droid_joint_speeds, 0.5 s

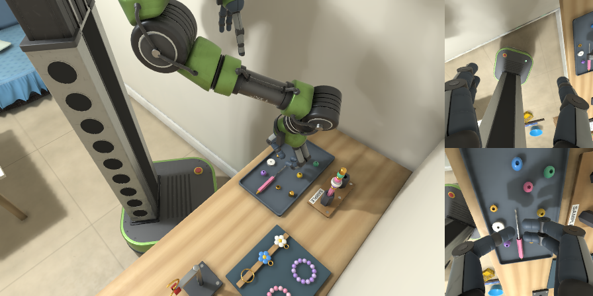R joints 16 6 66 21 -100 36, 425 -287 44, 5 -7 -100, 60 -80 9, 10, tips 0 -14 129, 12 13 131, -12 13 131. L joints -29 -19 125 30 -78 131, 319 24 255, 2 -2 -100, 18 -98 2, 126, tips 0 75 145, 12 -74 147, -12 -74 147. Torso joints 842. Base. Camera 202 -733 669, 6 64 -77, 99 -13 -3

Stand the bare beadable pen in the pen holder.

[-0.01, 0.10, -0.30, -0.01, 0.19, -0.06, 0.92, 0.000, 0.000, 0.000, 0.000, 0.000, 0.000, 0.000, 0.000, 0.000, 0.00, 0.00, 0.00, 0.00, 0.00, 0.00, 0.00, 0.000, 0.000, 0.000, 0.000, 0.000, 0.000, 0.000, 0.000, 0.000, 0.000, 0.000, 0.000, 0.000]
